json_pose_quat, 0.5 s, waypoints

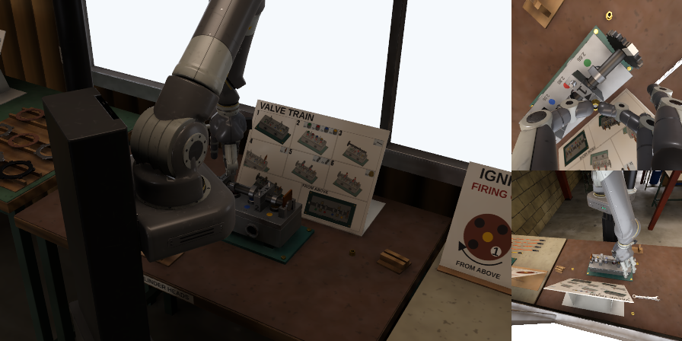R 363 377 162, 0 0 -100, 32 95 0, 6, tips 0 -17 158, 30 95 176, 0 12 160, -30 95 176. Base. Camera -316 -1042 1078, 41 76 -51, 88 -47 0
{"arm": {"position": [0.363, 0.377, 0.162], "rotation": [0.002, -0.160, -0.987, -0.002], "gripper": 0.006, "thumb": [0.000, -0.017, 0.158], "index": [0.030, 0.095, 0.176], "middle": [0.000, 0.012, 0.160], "ring": [-0.030, 0.095, 0.176]}, "base": [0.000, 0.000, 0.000]}

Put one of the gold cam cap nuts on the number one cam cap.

{"arm": {"position": [0.365, 0.375, 0.162], "rotation": [0.002, -0.662, -0.750, -0.002], "gripper": 0.000, "thumb": [0.000, -0.011, 0.156], "index": [0.030, 0.094, 0.176], "middle": [0.000, 0.003, 0.155], "ring": [-0.030, 0.094, 0.177]}}
